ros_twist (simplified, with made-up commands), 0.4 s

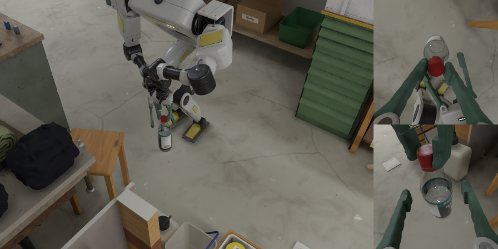R 436 173 469, 51 71 -49, 81 -58 1, 104. L 454 200 543, 0 0 -100, 32 -95 0, 33. Camera 1532 1168 1923, -57 -43 -70, -60 80 0

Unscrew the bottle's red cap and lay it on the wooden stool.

right_twist: {linear: {x: 0.043, y: 0.063, z: -0.059}, angular: {x: 0.00, y: 0.00, z: 0.00}}
right_gripper: {position: 0.098}
left_twist: {linear: {x: 0.000, y: 0.000, z: 0.000}, angular: {x: 0.00, y: 0.00, z: 0.00}}
left_gripper: {position: 0.001}
